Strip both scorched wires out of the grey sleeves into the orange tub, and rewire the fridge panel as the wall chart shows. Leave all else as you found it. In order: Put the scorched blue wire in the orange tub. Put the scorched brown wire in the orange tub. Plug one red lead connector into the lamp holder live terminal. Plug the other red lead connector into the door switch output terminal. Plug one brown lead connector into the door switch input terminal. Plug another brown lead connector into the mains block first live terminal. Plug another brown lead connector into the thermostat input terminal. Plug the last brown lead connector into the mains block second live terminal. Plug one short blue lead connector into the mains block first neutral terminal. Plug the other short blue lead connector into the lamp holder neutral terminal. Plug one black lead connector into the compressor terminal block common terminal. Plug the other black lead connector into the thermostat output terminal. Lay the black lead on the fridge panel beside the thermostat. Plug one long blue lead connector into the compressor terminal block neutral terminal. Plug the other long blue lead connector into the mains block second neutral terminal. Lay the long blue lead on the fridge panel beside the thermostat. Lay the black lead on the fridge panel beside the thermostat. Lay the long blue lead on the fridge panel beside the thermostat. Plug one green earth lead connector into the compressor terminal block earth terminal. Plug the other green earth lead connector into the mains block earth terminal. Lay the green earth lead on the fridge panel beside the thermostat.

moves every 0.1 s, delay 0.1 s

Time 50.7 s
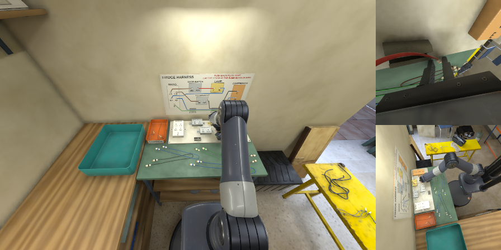C545 R576677379554578468578467553015e542573338 E500545

R501500499
hold
hold
hold
R495480505505499506500
R488462511511497513500
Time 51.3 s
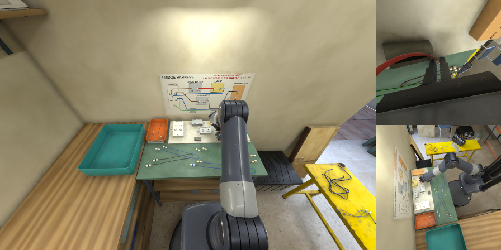C545 R576676379553578468579468553010e542569335 E500545

R478460519515496517500
R471470526517496519500
R466478532519497520500
R465485533520497520500
R463492534520497520500
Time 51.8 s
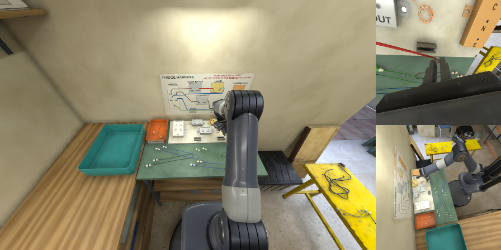C545 R561659393525597499584478550010e543554324 E500545

R463497534520498520500
R462500535520499520500
R462500535521500520500
R462501535521501520500
R464502533521501519500
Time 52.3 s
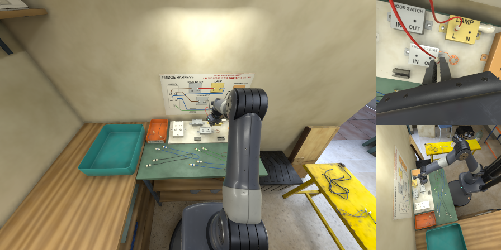C545 R540658413489592537589492546010e543554324 E500545

R467506532519501516500
R471509530516502513500
R480513523509501507500
R488514515
R494510507
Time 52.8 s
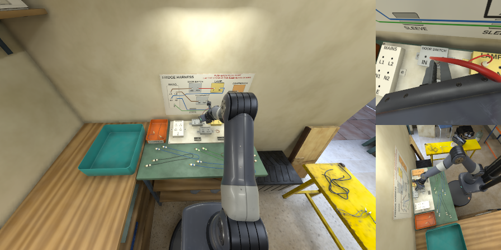C545 R526662428472576559590500543010e540562331 E500545

hold
hold
hold
R501502500
R502504500499500500500
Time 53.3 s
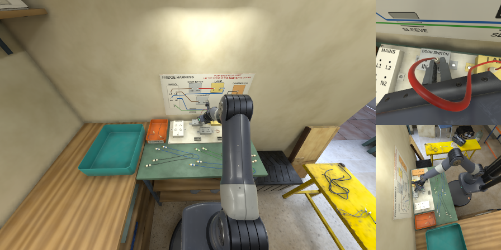C545 R525665430472575559590500543010e540564332 E500545

R502504500
R501504499
R500505498
R500506499
R500505499
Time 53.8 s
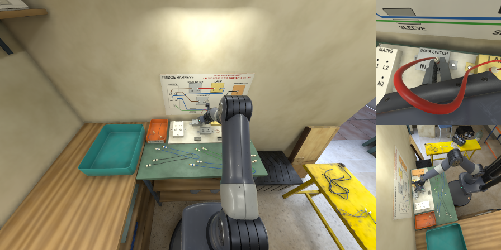C545 R525666430472576559590500543010e540565333 E500545

hold
hold
hold
R501506499
R501509499
R500512499
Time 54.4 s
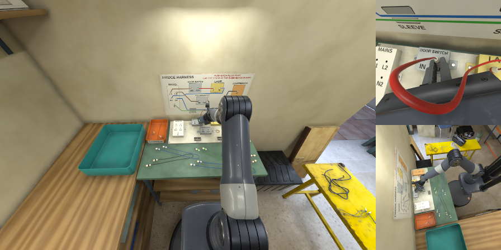C545 R525667430471575559590500543010e541565334 E500545

R500514499
hold
R501509499
R501504499
R501498499
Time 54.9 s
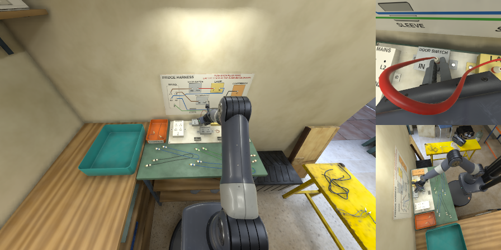C545 R525668430471575560590500543010e541566334 E500545

R501497499
hold
hold
R501498499
R501499499500500500513
hold
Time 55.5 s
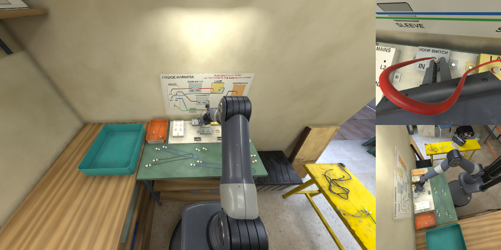C545 R525668430472576558590500543011e541566333 E500545

hold
hold
R500497497500500500504
R504481490499499499500
R509465482496497498500
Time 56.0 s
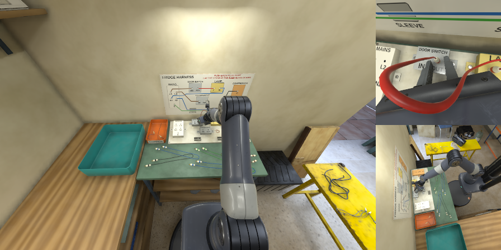C545 R525667429472577558590501543027e541563331 E500545

R516463475490492495500
R524473470484487491500
R532487468482486488500
R537499467482485486500
R539504467483485486500
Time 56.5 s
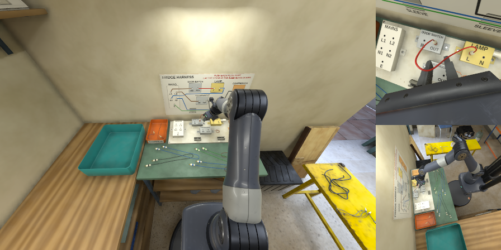C545 R537653414476591533580500560027e546554324 E500545

R539505467483485485500
R539504467484485484500
R538504468485486483500
R538504467486486482500
R538504467487485482500
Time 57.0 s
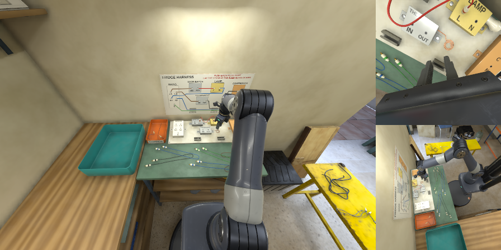C545 R558656397500600501560499580027e548554324 E500545

R539504466488485481500
R539504467490485480500
R538504467491485480500
R538504467491485479500
R539504467493485478500
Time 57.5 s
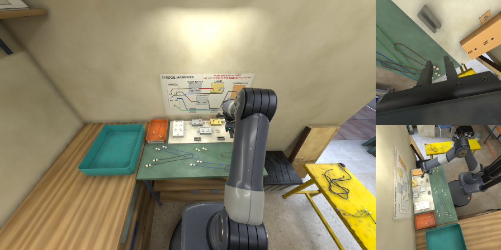C545 R579658379537592487536499593027e548551321 E500545

R539504467494485478500
R539504467495485478500
R538505467496485478500
R534508471498486480500
R527511476499488483500
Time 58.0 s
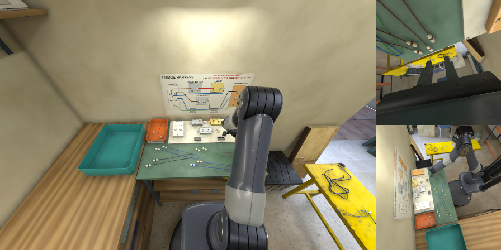C545 R600661362573568494509499600027e550551320 E500545

R516515485500492489500
R506517493500496495500
R502512497500499498500
hold
hold
